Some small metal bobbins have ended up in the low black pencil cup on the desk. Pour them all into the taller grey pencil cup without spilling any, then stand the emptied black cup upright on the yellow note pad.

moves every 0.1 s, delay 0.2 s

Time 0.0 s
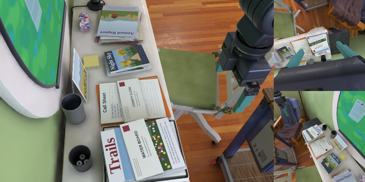C554 R549616335500600500512500401110e667520360

hold
R498500499501498500500
R494500499502496501500
R487503498505491502500
R479506497507486503500
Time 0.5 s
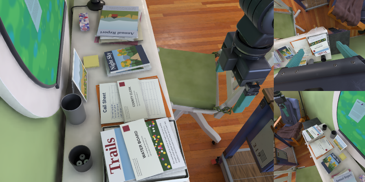C554 R549616335500600500512500401110e667520360

R469514494510479504500
R460522492513474504500
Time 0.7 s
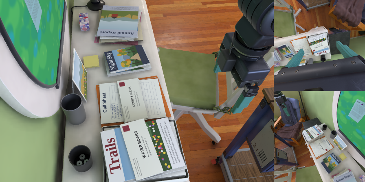C554 R548616335499600502515502401110e665520359

R451532490516470503500
R444542489519468502500
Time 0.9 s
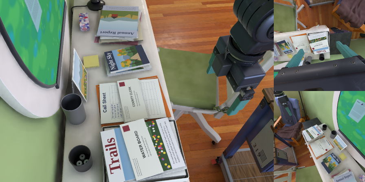C554 R544617334497600507525507403110e662521358

R440549486520468501500
R438554484520468500500
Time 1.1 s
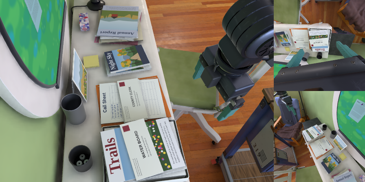C554 R536622333493599514540515410110e654522356

R437556482520469499500
R437557481520470498500
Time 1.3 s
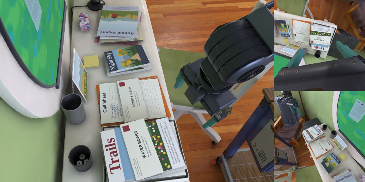C554 R527629331490597523555525420110e644525353

R437556480520472497500
R437556479521473496500
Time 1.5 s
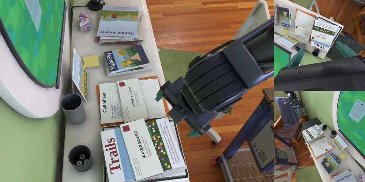C554 R517638328486594531568532434110e632529349

R437555478521474495500
R437555477522474494500
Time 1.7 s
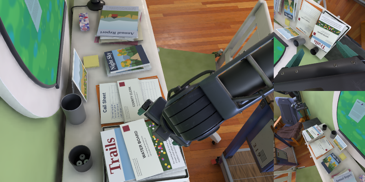C554 R507647325482590539578538450110e620535344

R437554478522475492500
R437554478523475491500
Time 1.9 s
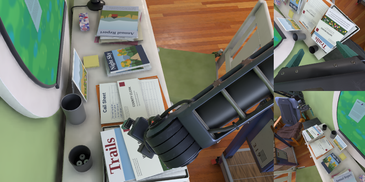C554 R497656322478586546585540466110e609542338

R436553481524476490500
R436553483526475489500
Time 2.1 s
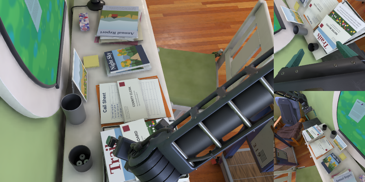C554 R487664318474581553591539484110e599551331

R440551489527476488500
R446549495527478487500
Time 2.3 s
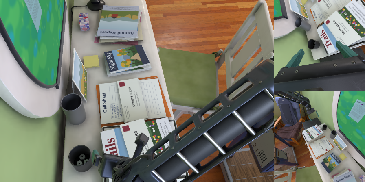C554 R477673315471575559594535501110e589562325

R455542503525481487500
R464536511522484489500
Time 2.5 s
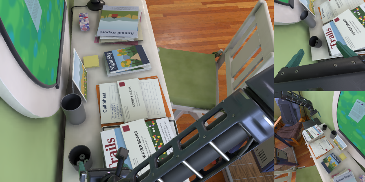C554 R466681313468568566595527518110e581574319

R475527513517488491500
R484519513512492493500
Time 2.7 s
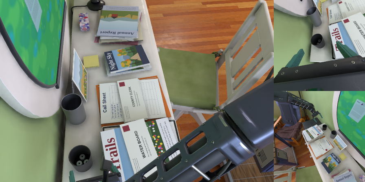C554 R458689312465561571593516532110e575585315

R491511510508495496500
hold
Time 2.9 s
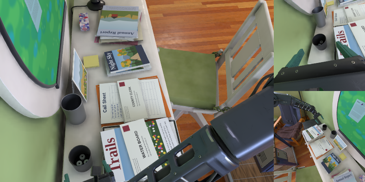C554 R454694314463555575591506541110e571592313

hold
hold
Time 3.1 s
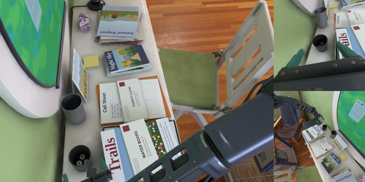C554 R452696316462553576590501544110e570596312

R500500502
R498504505
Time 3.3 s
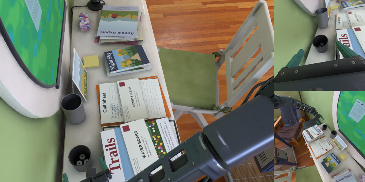C554 R451697317462552577589500545110e570596312

R495510511
R491520520
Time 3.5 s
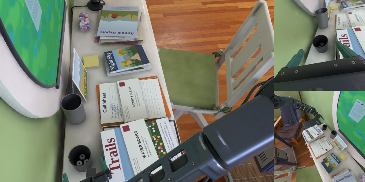C554 R451697317462551577589500545110e570596312

R487527528
R484532532
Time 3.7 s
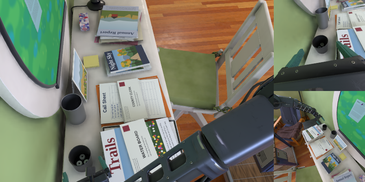C554 R451699319462551577589500545110e569597312

R484532532
R485528528
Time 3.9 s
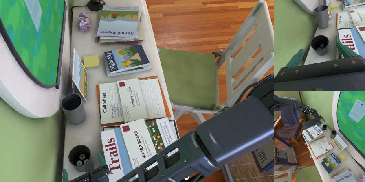C554 R448703323462551577590500545110e567599313

R488524522
R491517517
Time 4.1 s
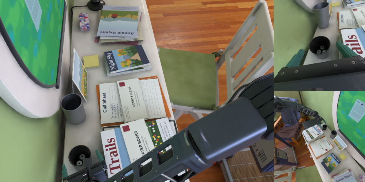C554 R446708329462551577590500545110e565603315

R493514513
R496508508
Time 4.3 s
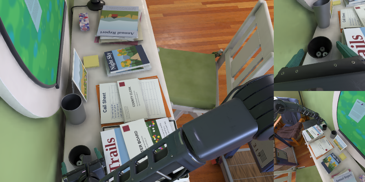C554 R444712332462551577590500545110e563606317

hold
hold
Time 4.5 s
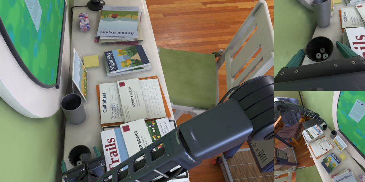C554 R443714334462551577590500545110e562608318

R500500500500499500460
R500500500500499500460
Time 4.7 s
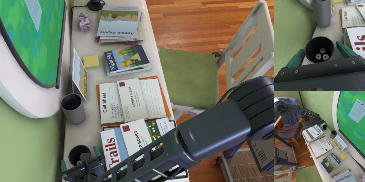C554 R442715335462551577589500545110e561609318

R500500500500500500460
hold
R500500500500500500460
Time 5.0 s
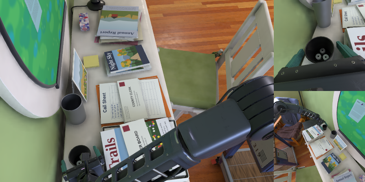C554 R442715335461551576589500545110e561609318

R500499500500500500460
R501499500500500500490
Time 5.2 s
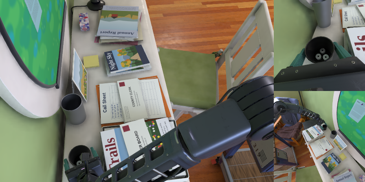C554 R442715335461551577589500545079e561609318

R500499500500500500490
R500499500500500500490
